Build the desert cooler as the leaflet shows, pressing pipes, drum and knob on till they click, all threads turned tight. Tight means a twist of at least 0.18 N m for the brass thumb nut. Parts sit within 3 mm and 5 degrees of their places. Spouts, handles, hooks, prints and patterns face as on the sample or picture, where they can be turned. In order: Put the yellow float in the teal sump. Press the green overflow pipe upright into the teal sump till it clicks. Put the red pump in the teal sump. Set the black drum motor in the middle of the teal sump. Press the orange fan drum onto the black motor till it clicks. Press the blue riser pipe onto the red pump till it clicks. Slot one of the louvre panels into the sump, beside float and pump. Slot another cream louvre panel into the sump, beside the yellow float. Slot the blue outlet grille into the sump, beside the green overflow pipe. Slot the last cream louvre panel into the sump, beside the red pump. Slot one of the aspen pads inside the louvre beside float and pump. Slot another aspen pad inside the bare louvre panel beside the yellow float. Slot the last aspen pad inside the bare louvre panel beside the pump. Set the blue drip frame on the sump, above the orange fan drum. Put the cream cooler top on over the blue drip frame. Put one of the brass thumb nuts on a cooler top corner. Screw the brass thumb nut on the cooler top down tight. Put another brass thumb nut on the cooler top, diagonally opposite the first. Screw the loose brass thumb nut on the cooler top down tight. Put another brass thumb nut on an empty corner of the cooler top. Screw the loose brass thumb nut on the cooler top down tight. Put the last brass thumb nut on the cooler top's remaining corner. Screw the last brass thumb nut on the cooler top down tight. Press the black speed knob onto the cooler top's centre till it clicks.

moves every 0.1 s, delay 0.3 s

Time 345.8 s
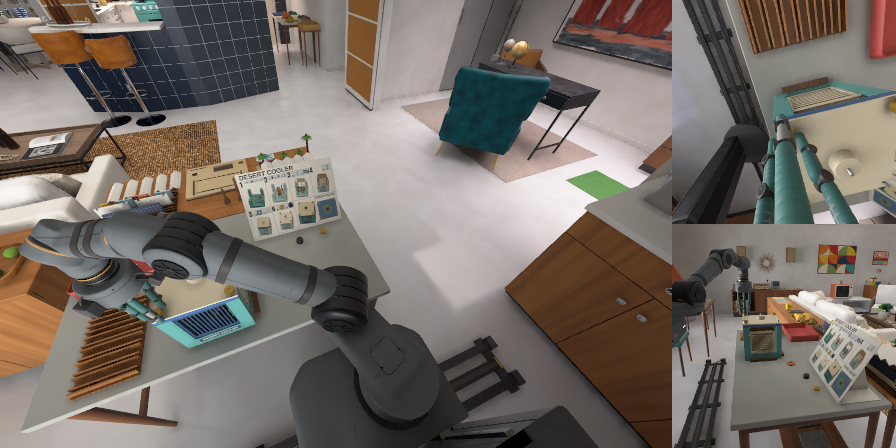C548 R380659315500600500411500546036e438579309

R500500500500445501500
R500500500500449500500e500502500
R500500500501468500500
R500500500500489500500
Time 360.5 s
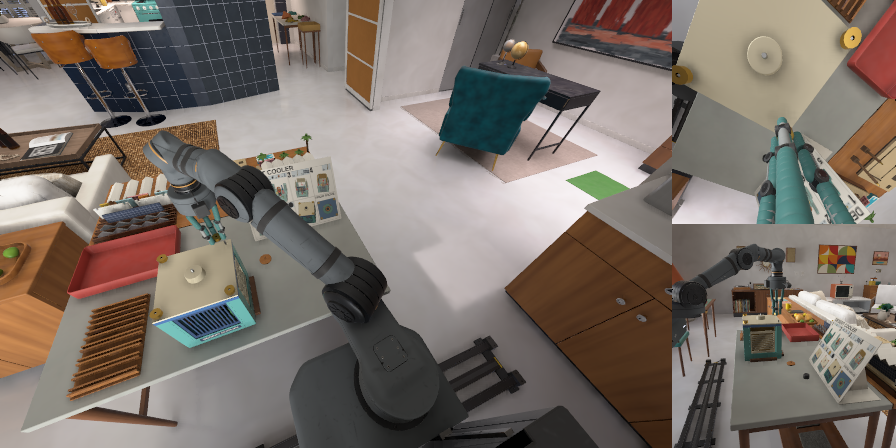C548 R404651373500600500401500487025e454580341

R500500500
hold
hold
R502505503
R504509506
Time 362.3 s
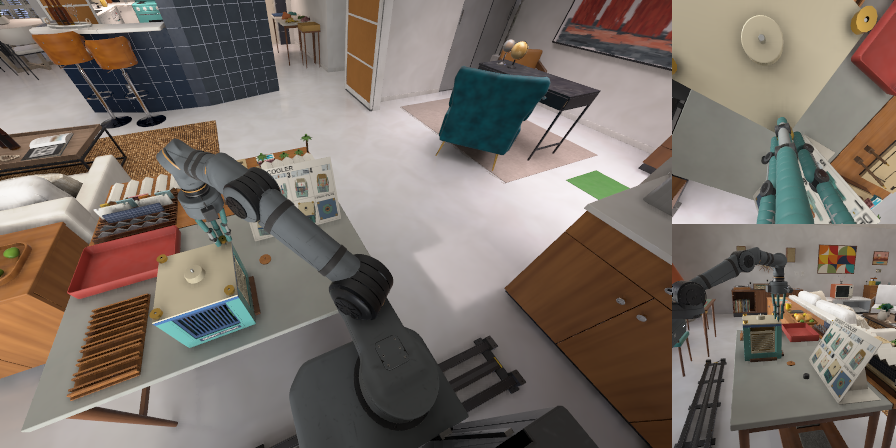C548 R406656376499600500401499487025e456583345

hold
R501501499
R502501501
hold
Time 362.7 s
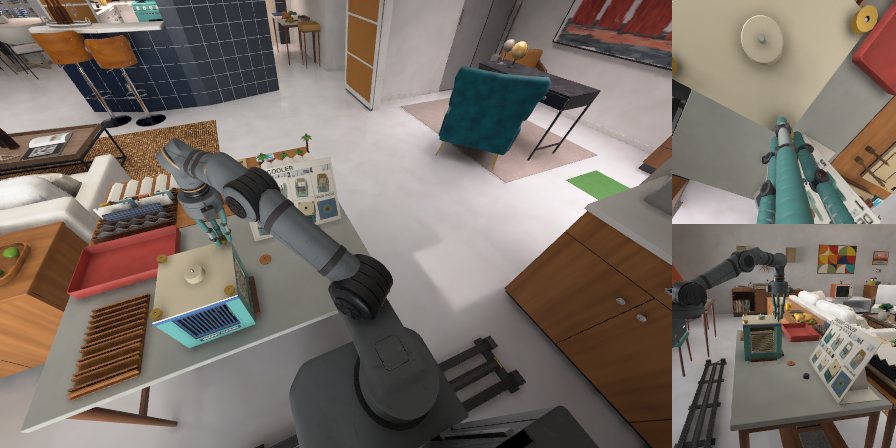C548 R406656375500600500401500487025e456583344

R500501502
R499502502
R498502502
R497502501
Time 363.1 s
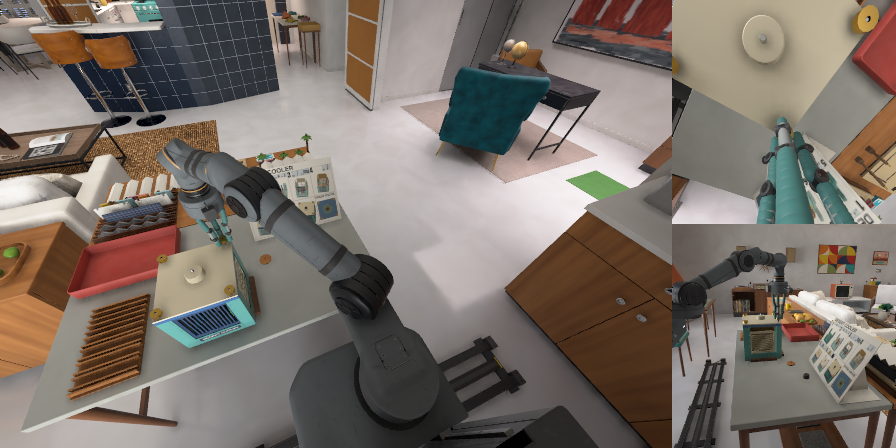C548 R407656376500600500401500487025e457583344

R498502500
R499499498
R500499498
R500500499
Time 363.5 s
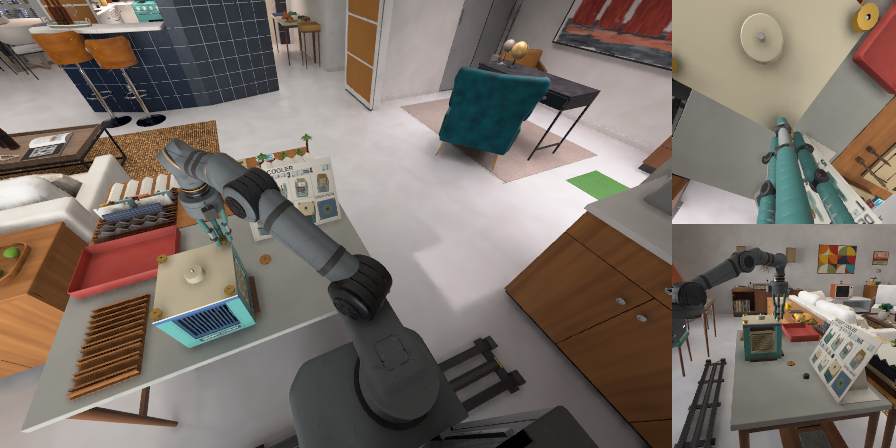C548 R406657376500600500401500487025e456583344

R500502499
R500503500
R500503500
hold
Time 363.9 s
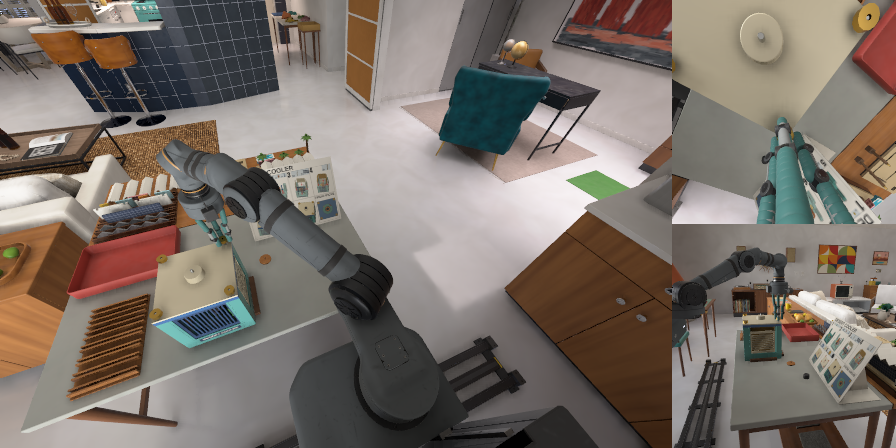C548 R406657376500600500401500487025e456583344

hold
hold
R500503500
R500505500500503500500
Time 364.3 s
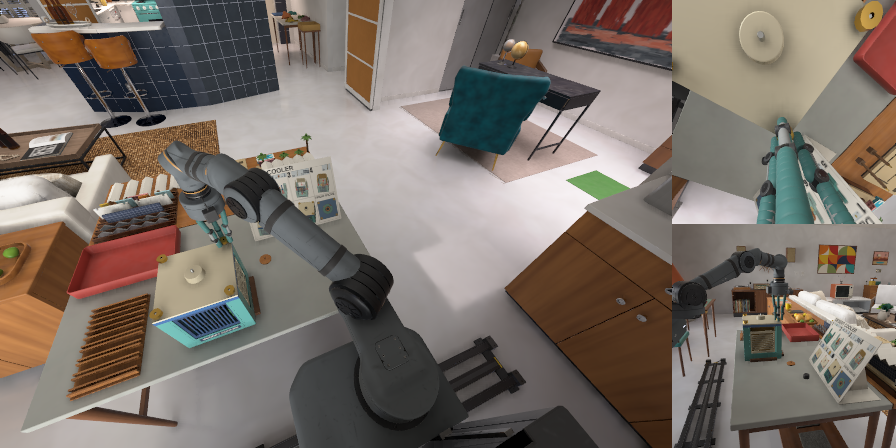C548 R406658376500600500401500487025e456584344

R500504499499523500500
R500503499499544500500
R500503500499554500500e502506502
R500503500499555500500
R500503500499555500500
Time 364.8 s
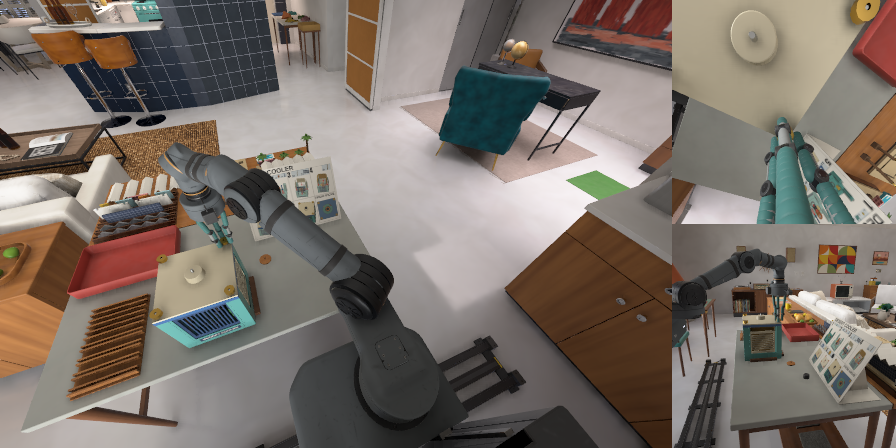C548 R406659376500600500401500510025e456584344

R500503500499556500500
R499502500499556500500e501508502
R499502500498556500500
R499502500499556500500
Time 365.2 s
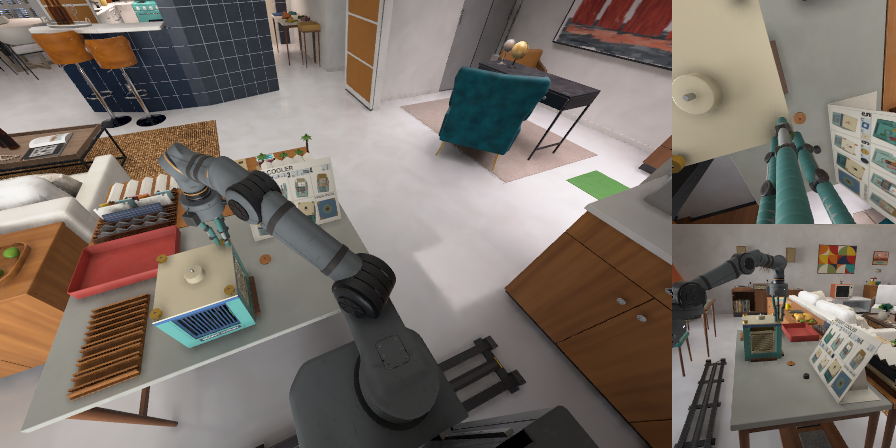C548 R406659376500600501440499580025e457585345

R499502500499556500500
R499502500499555500500e502509502
R499502500499556500500
R500502500499555500500
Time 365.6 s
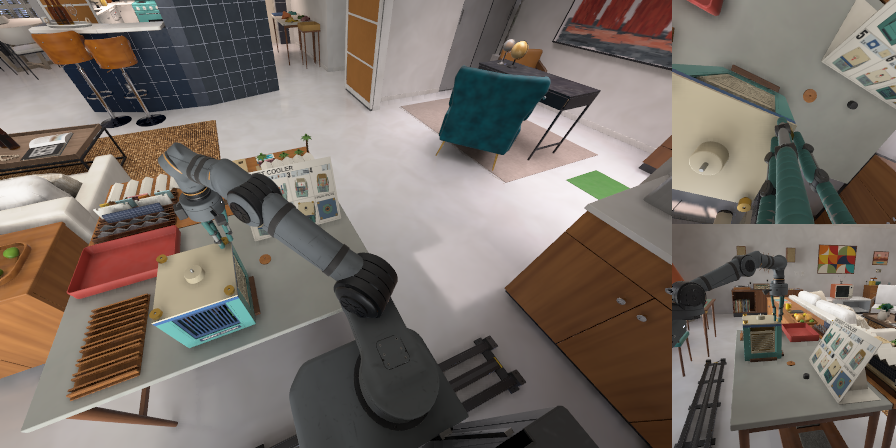C548 R406659376500600500520500598025e456588345

R500502500499555500500e500510503
R500502500499556500500
R500502501499556500500
R500502501499556500500
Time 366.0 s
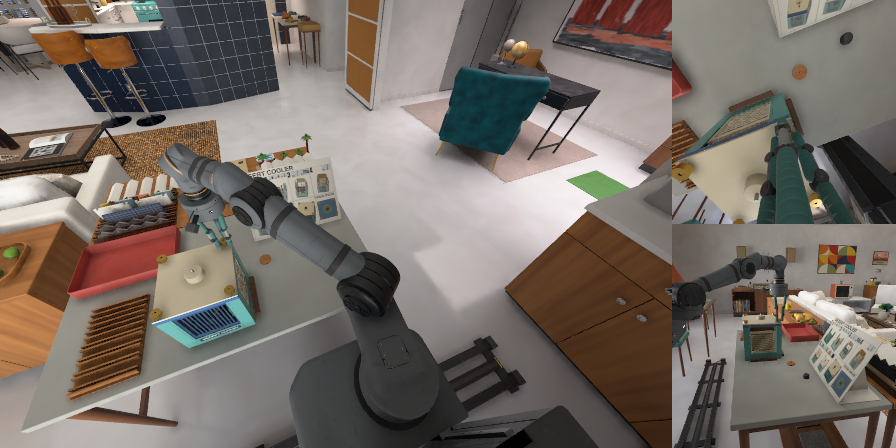C548 R406659376500600500586500551025e457592346

R500502501499556500500e499515503
R500502501499556500500
R500502500499556500500e498506502
R500502500499556500500
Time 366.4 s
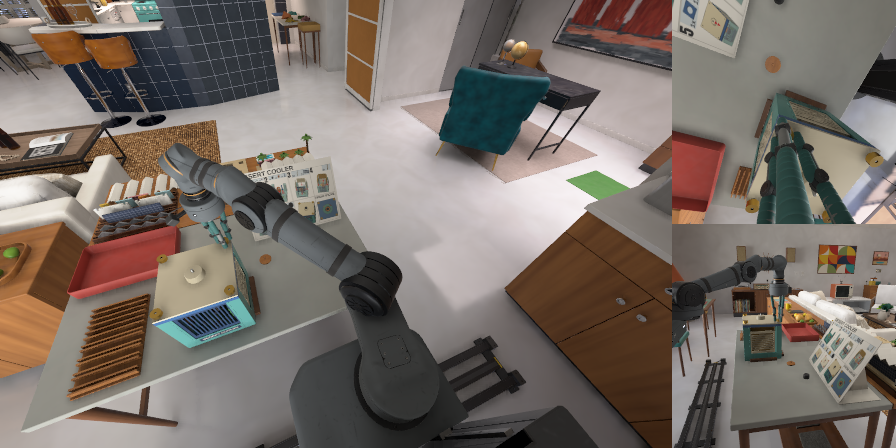C548 R406659376500600501596500471025e456596346

R500502500499556500500e501503501
R500502500499555500500e500499501
R500502500498556500500
R500502500498555500500e501501502
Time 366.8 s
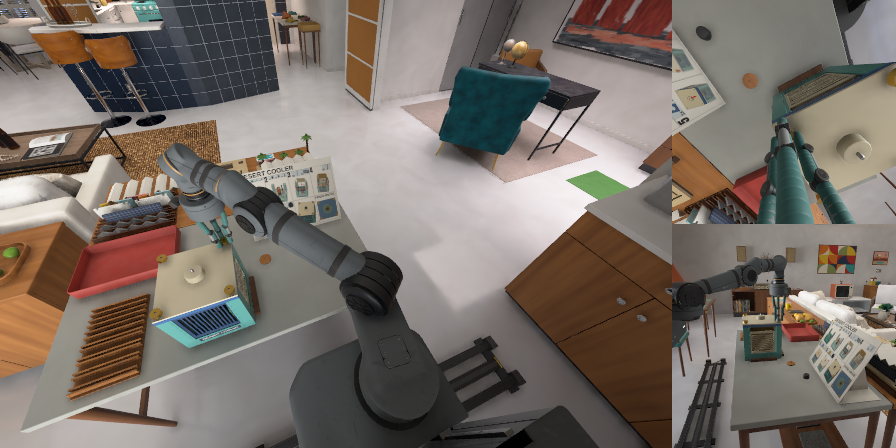C548 R406659376500600501542501409025e456598346

R500502500499555500500
R500502500499555500500e501505501
R500502500499552500500e501502501
R500502500499532500500
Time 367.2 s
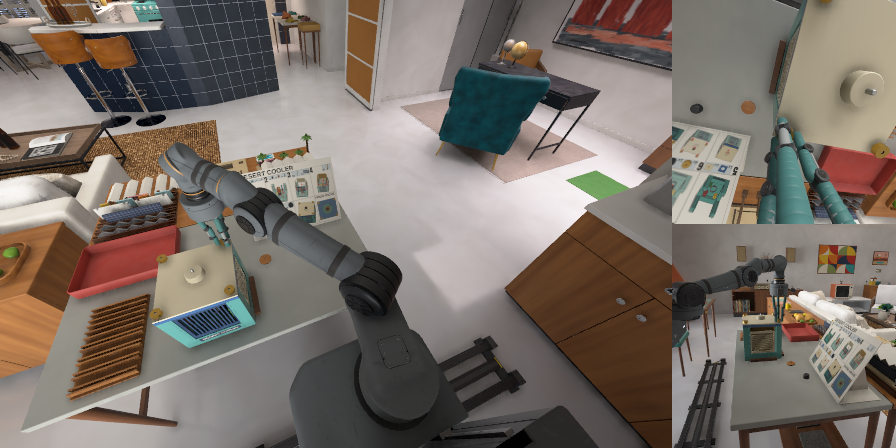C548 R406659376500600500461500408025e456598347

R500502500499511500500
hold
hold
R500502499500478500511
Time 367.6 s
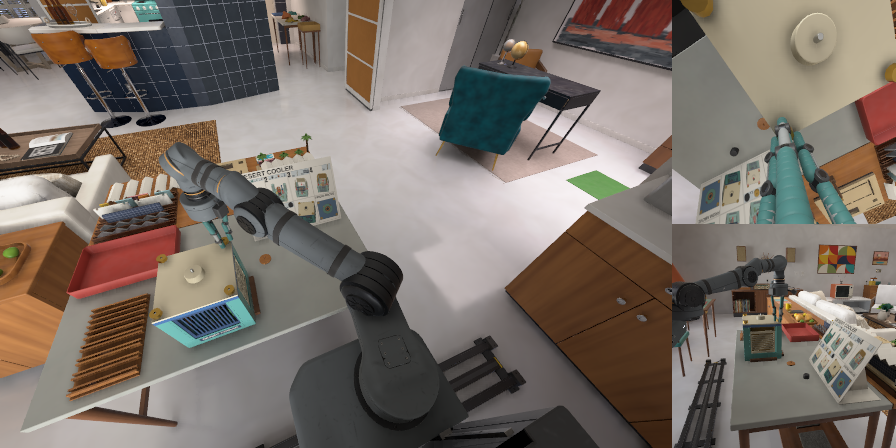C548 R406659376500600500416500446025e456599347

R500502499500455500500
R500502499500446500500
R500500501500446500500
R500499501500448500500
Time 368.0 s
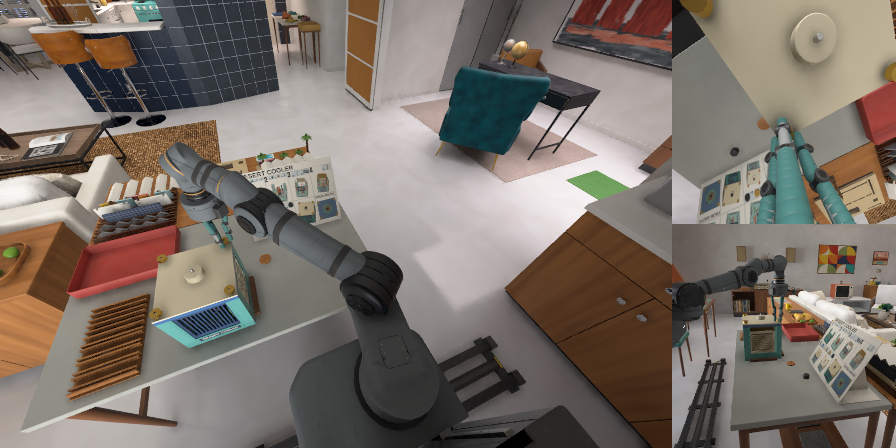C548 R406659376500600500429500430028e456597346

R500499501500448501500
R500500500500448501500
R500500500501447501500e501495499
R500500500501447500500
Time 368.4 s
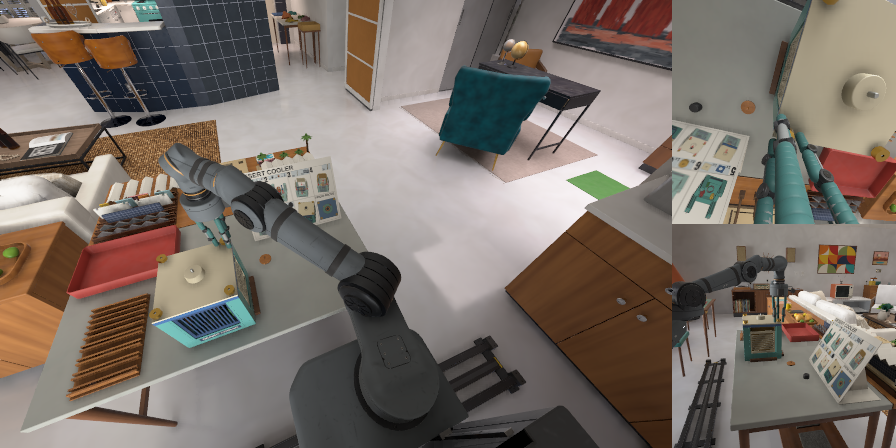C548 R406659376500600500502500400036e457592346

R500500500500448500500
R500500499500447500500
R500500501500447501500
R500499500500447501500
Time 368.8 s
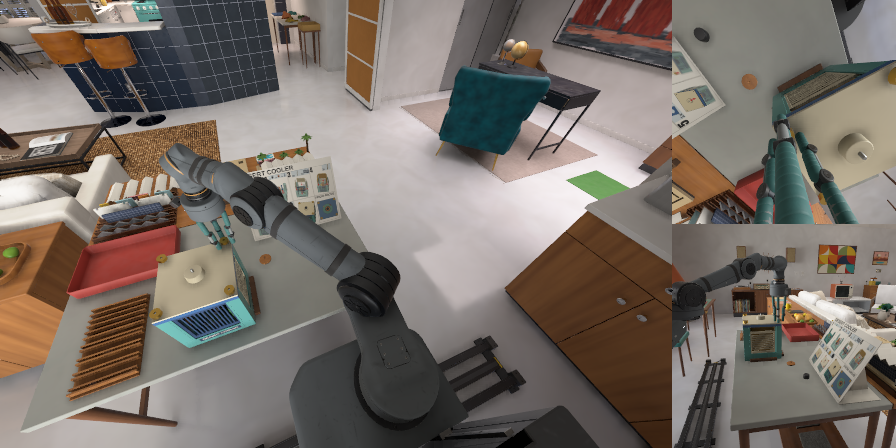C548 R406659376500600500573500432036e456589345

R500499500500448500500
R500500500501448500500e498499500
R500501500501447500500
R501500501500447500500
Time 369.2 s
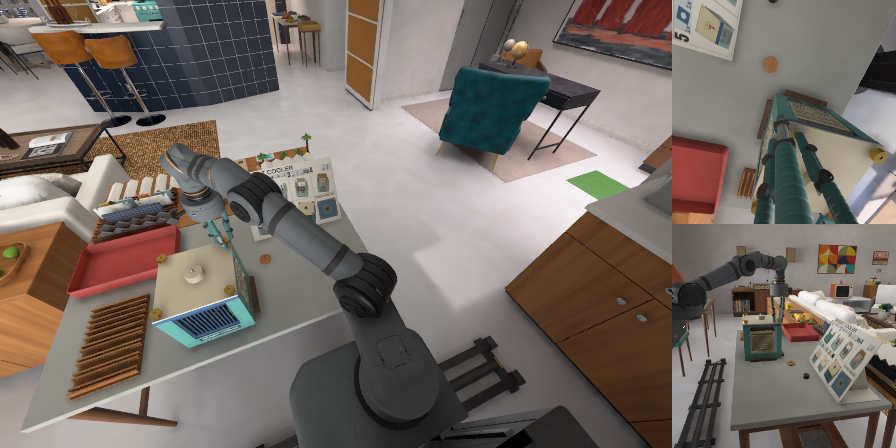C548 R406659376500600500600500505036e456586345

R500500500500447500500
R499500500500447501500
R500500499500448500500
R501500500500448500500
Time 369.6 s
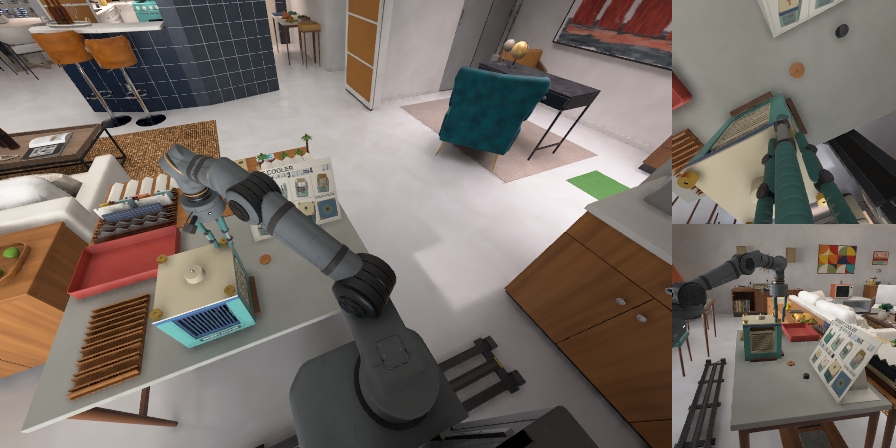C548 R406660376500600500566500576036e456585344

R500500500500447500500
R500500500500447500500e500501500
R500500500500447500500
R500500500500448500500
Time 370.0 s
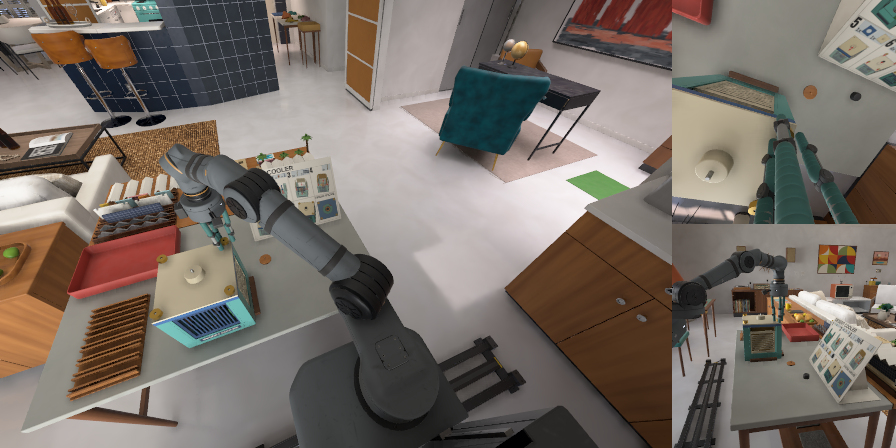C548 R406660376500600500492500600036e456583344

R500500500501447500500
R500500499501447500500
R500500500500448501500
R500500501500448500500
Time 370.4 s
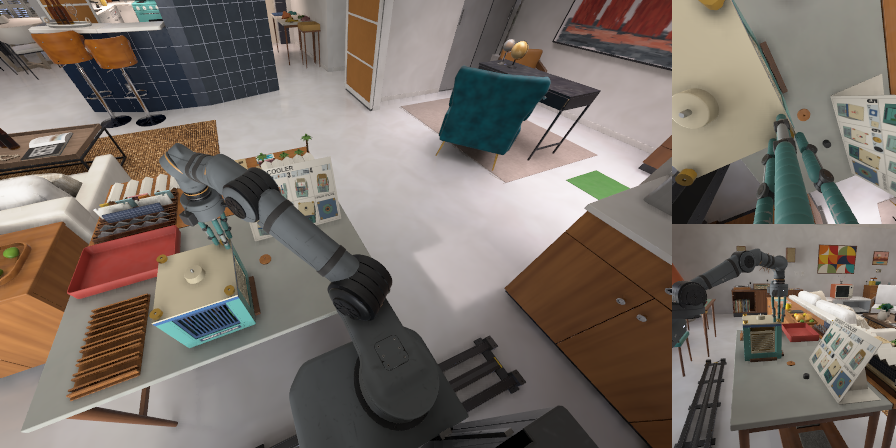C548 R406660376500600500423500563036e456583344

R500500501500451500500
R499500499500469500500
R500500500500489500500
hold
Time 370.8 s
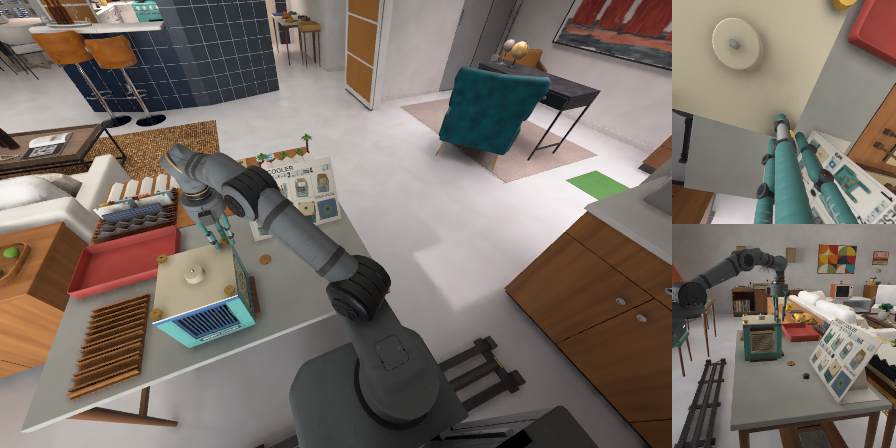C548 R406660376500600500401500490036e456582344

hold
R500500500500524500464e502503501
R500500500500547500500
R500500500500554500500
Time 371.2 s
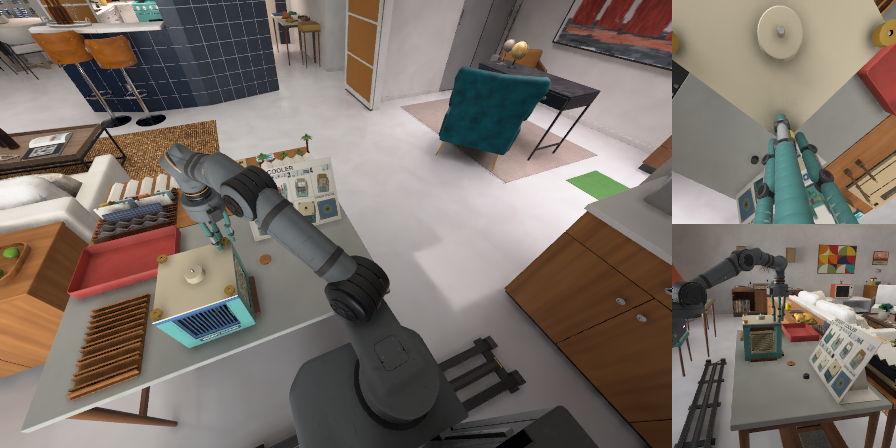C548 R406660376500600500404500471036e455582344

R500500500500555500500
R500500500500555500500
R499500500500554500500e500505501
R499500500499555500500
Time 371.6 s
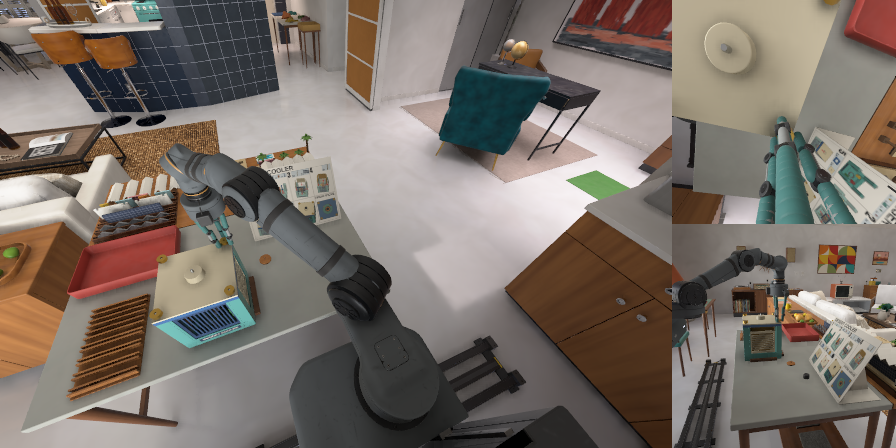C548 R406660376500600500407500536026e456582344

R500500500499555500500
R500500501499555500500
R500500501499556500500
R500500501499555500500
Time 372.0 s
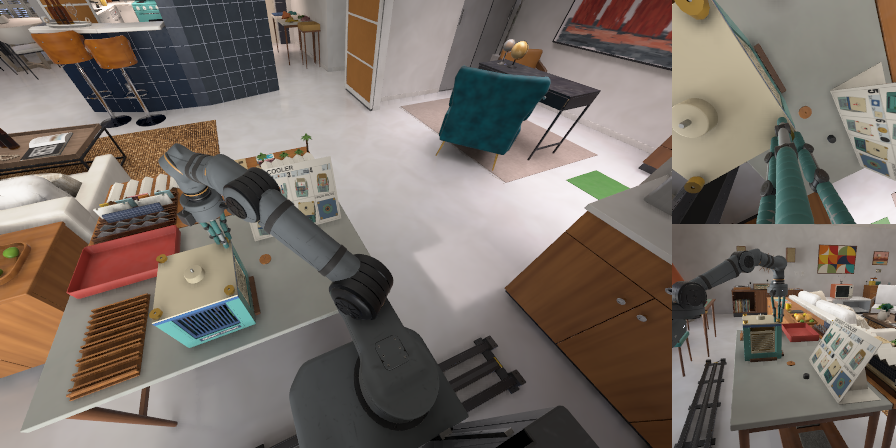C548 R406659376500600500464500593025e456583344

R500500501499555500500e500505503
R500500501499556500500
R500500501500555500500
R500500501500555500500e500506502
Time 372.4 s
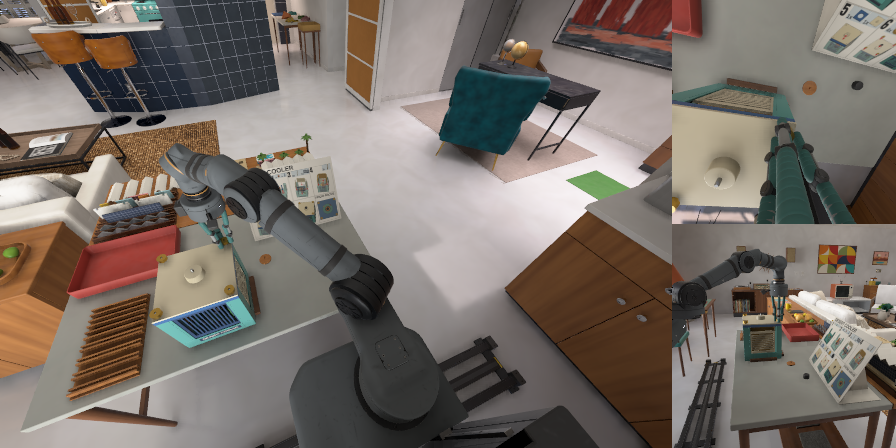C548 R406659376500600500545500589025e457584345

R500500501499555500500
R500500500499555500500
R500500500499556500500
R501500500499555500500
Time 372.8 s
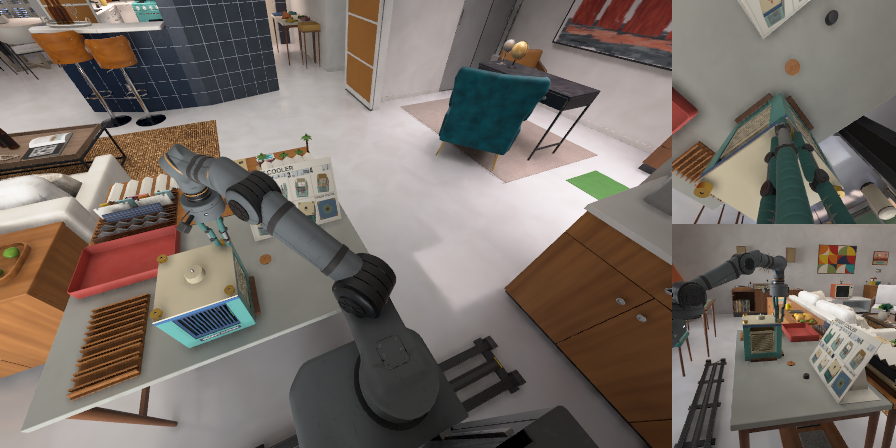C548 R406660376500600501596500527025e457587345

R501499500499554500500e501507502
R500499500499555500500
R500499500499556500500
R500499500499555500500
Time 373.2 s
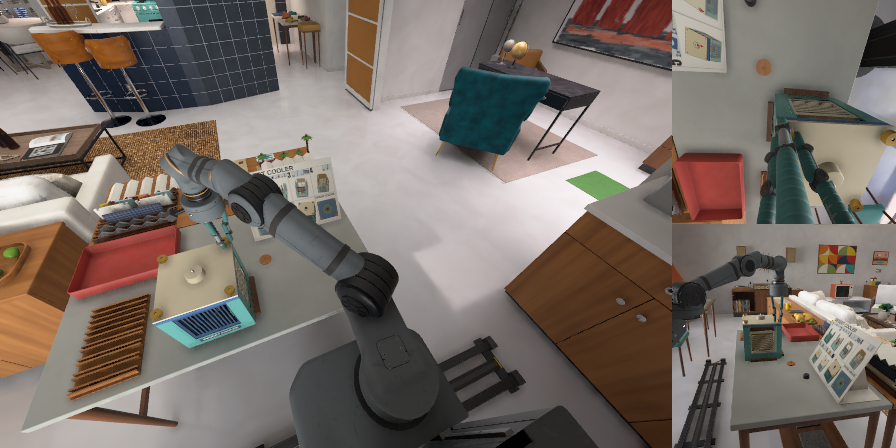C548 R406660376500600501585500447025e457589345

R500499500499555500500e498510503
R500499500499555500500
R500499499499555500500
R500499499499555500500
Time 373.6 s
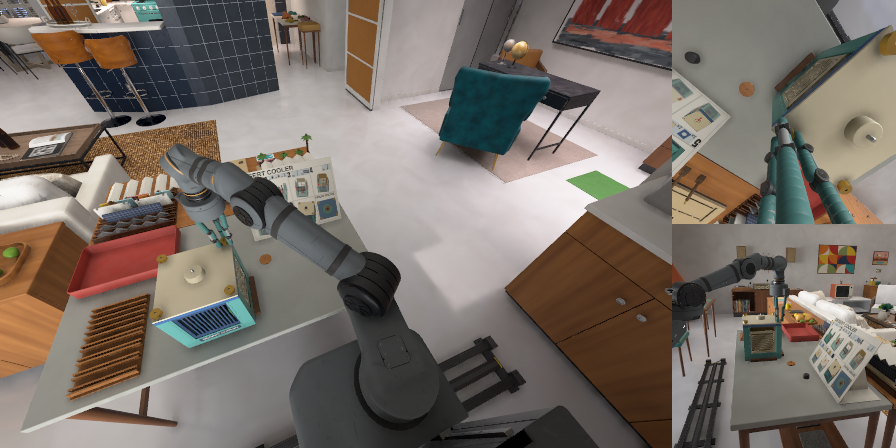C548 R406660376500600500516500401025e457592346

R500499499499551500500
R500499499499531500500e498509502
R500499500499511500500
hold
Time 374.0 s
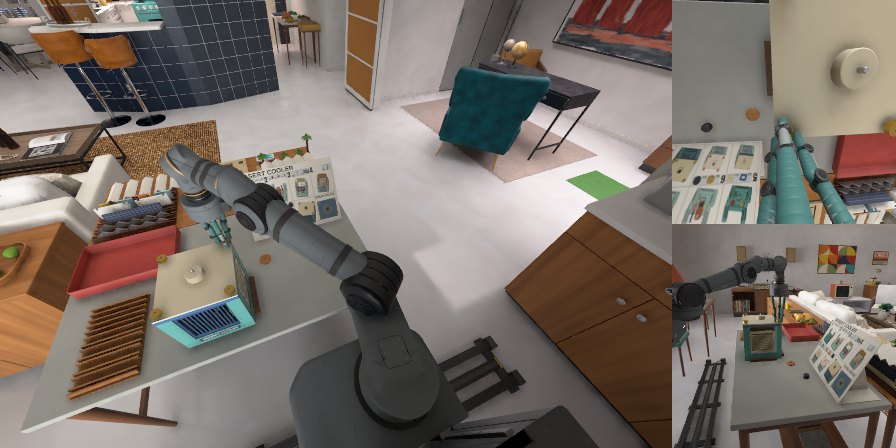C548 R407660376500600501438500421025e457596346

hold
R500499499500477500511
R500499499500454500500
R500499499500445500500
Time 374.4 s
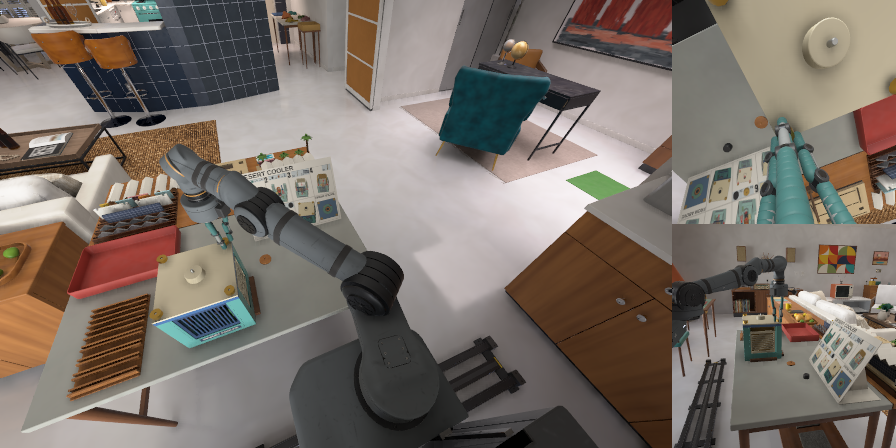C548 R407660376500600500425500434025e456598347

R500500500500445500500
R500501501500445500500
R500501500500445500500
R500500500500445501500
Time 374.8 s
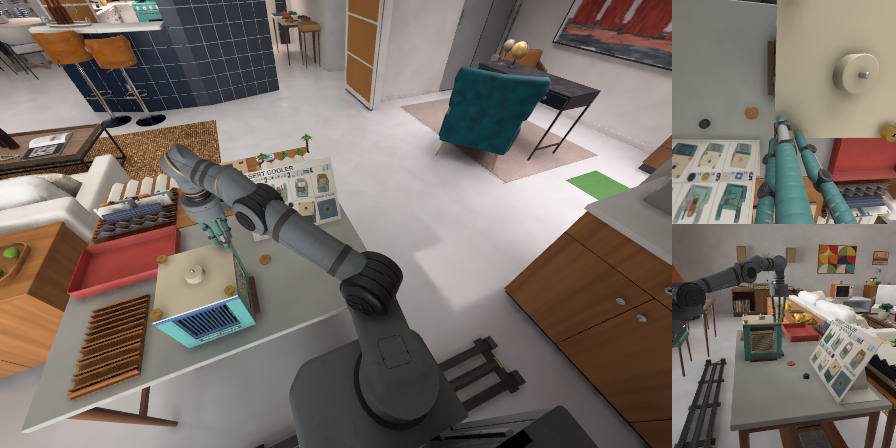C548 R406660376500600500480500402036e457593346

R500499499500445501500e502495499
R500499501500446500500
R500500501500446500500
R500501500501445500500
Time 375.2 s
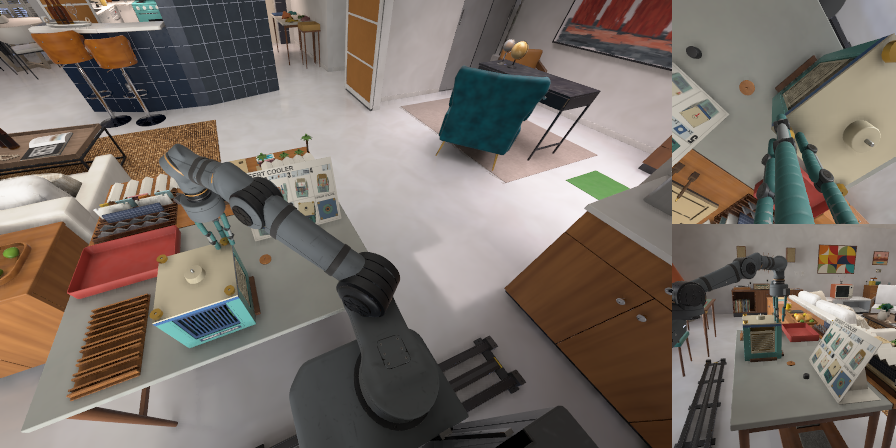C548 R406660376500600500560500420036e457589345

R501500500501445501500
R500499499500444501500
R500500500500445500500e499499500
R499500500500445500500
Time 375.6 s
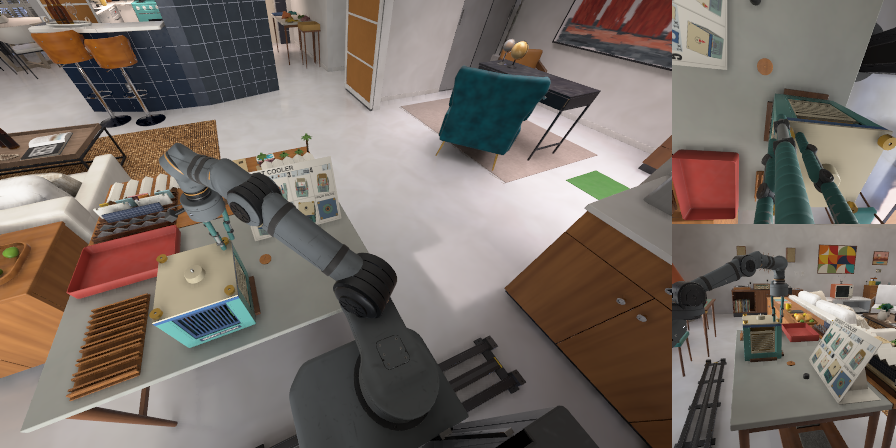C548 R407660376500600500600500490036e457586345

R500500500500446500500
R500500500500445500500
R500500500500445500500
R500500500500445500500
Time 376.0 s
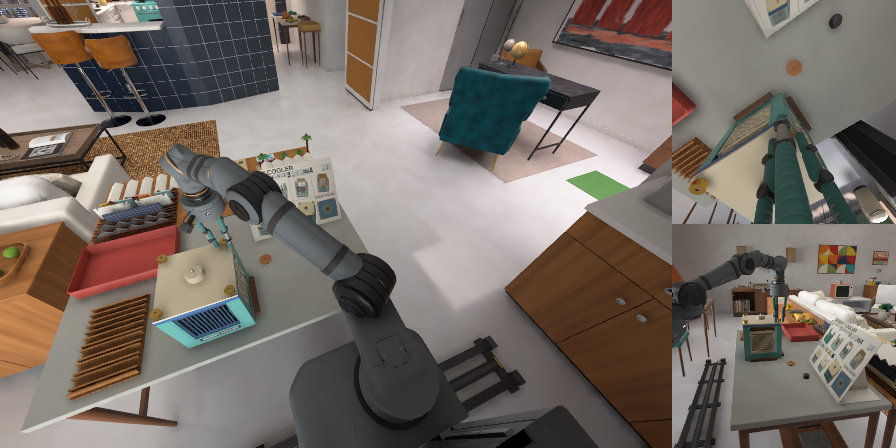C548 R406660376500600500574500568036e457585344

R500500500501445500500
R500500500501445501500e501500500
R500500499500445500500
R501500501500445500500
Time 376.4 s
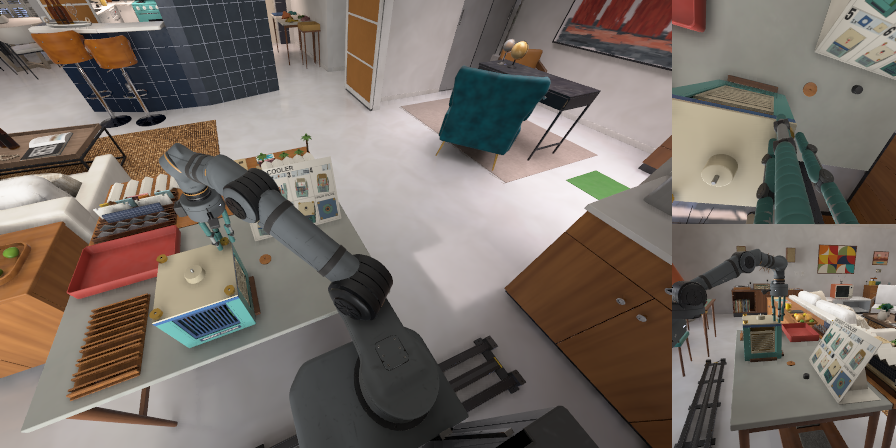C548 R407660376500600500500500600036e456583344

R500500500500445500500
R500500499500445500500
R500500500500445500500
R500500501501445500500
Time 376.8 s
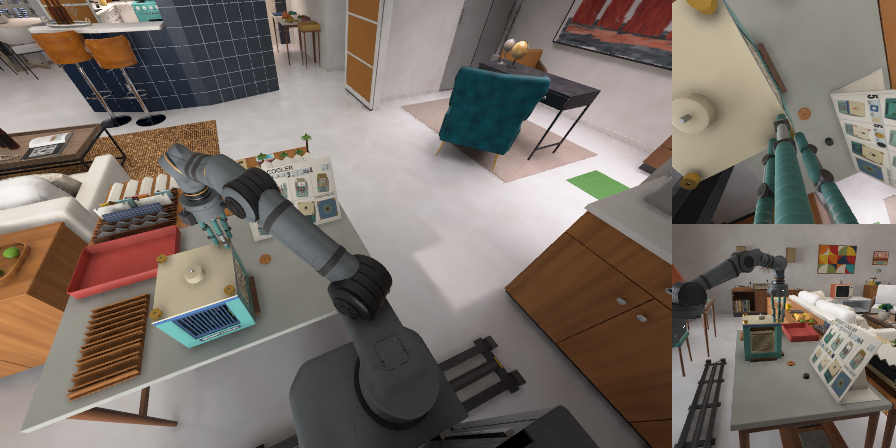C548 R407659376500600500426500567036e456582344

R500500500501448501500
R500500500500468500500
R500500500500489500500
hold
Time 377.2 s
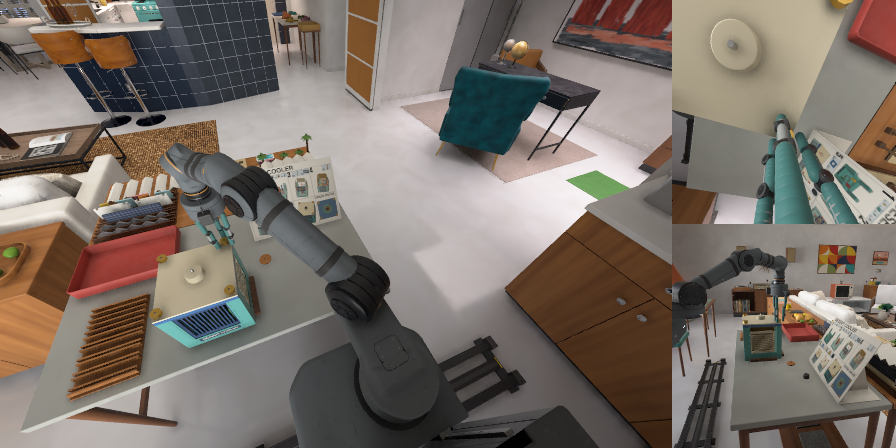C548 R406660376500600500401500490036e456581343

hold
R501499500500524500464e501503502
R501499500500547500500
R500500500500555500500
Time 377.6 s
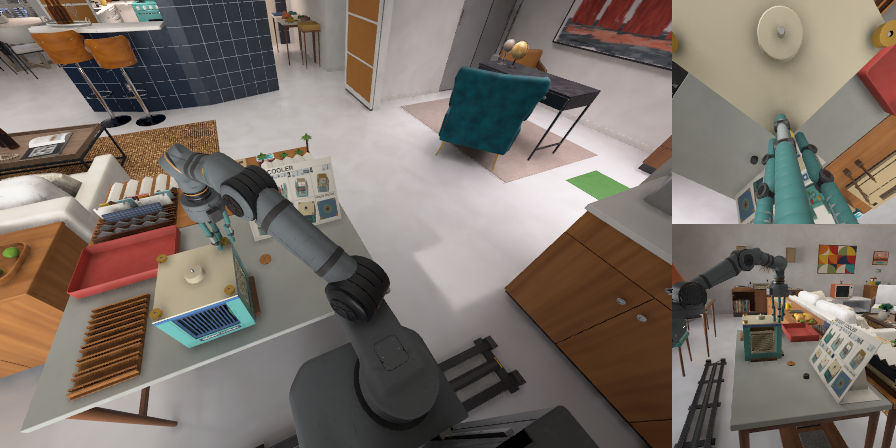C548 R406660376500600500404500471036e456581343

R500501500499555500500
R500501501499555500500
R500501501499555499500
R500500501499555499500e500505501
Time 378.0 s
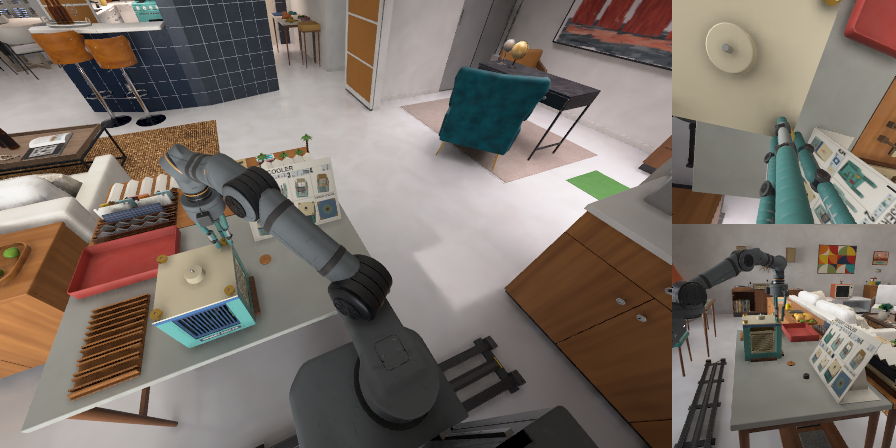C548 R406660376500600501407500536026e456582344

R500500501500555500500
R500500501500555500500
R500500500500555500500
R500500500500555500500e502505501
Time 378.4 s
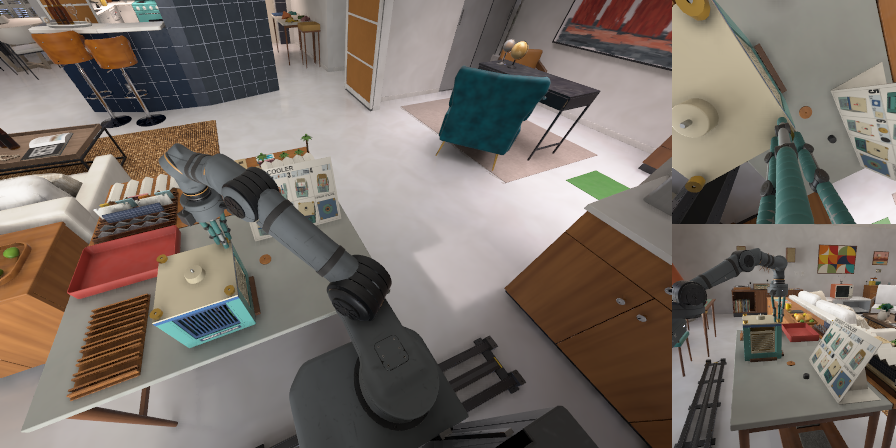C548 R407660376500600500464500593025e456583344

R500500500499555500500
R500500500499555500500
R500500500499556500500
R500500500499556500500
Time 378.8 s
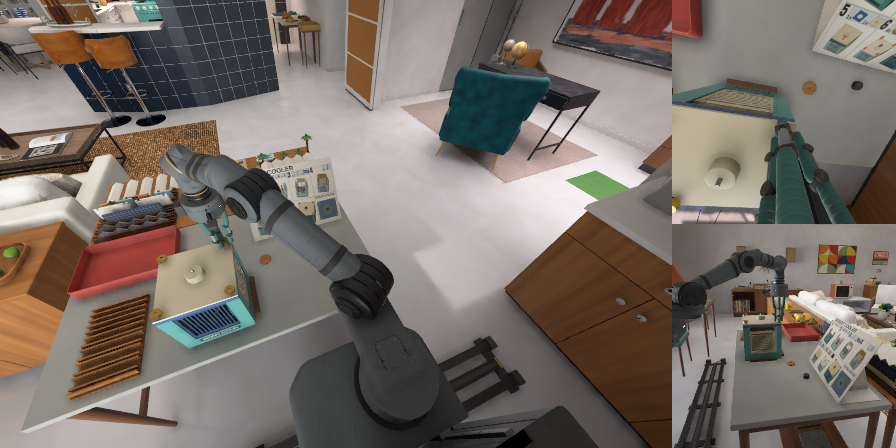C548 R406659376500600500545500589025e457585344

R500500500499555500500
R500500500499555500500e501507502
R500500500499555500500
R500500500499555500500
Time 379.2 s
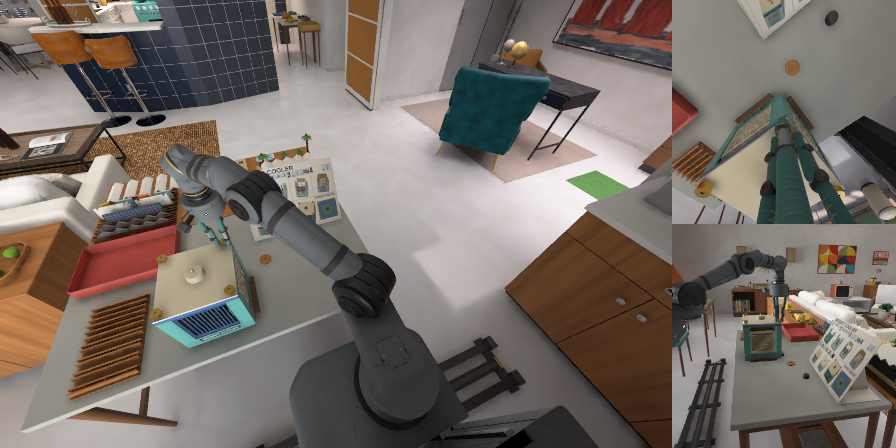C548 R406659376500600501596500526025e457585344

R500500500499555500500
R500500500499555500500e501508502
R500500500499555500500
R500500500499556500500
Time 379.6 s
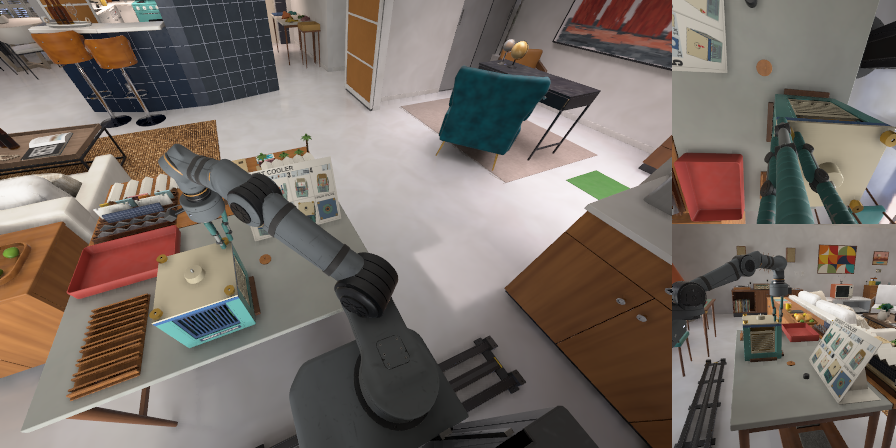C548 R406660376500600501584500446025e457588345

R500500500499555500500
R500500500499554500500e499510503
R500500500500555500500
R499500500500555500500
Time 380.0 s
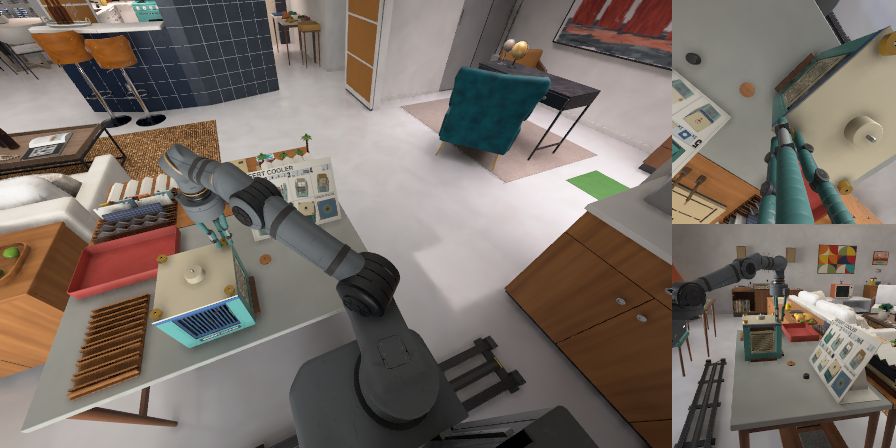C548 R407660376500600500516500401025e457591346

R499500500500551500500
R499500500500532500500
hold
hold
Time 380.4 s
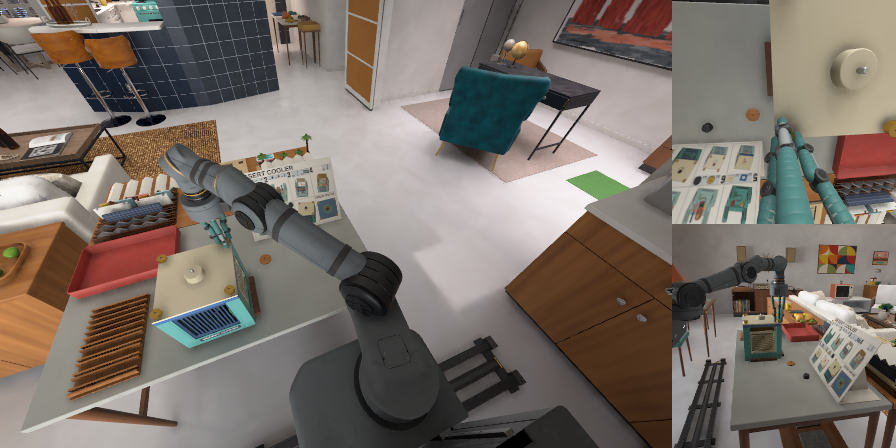C548 R406660376500600500438500421025e456595346

hold
R500500500500477500511
R500500500500453500500
R499500500500444500500
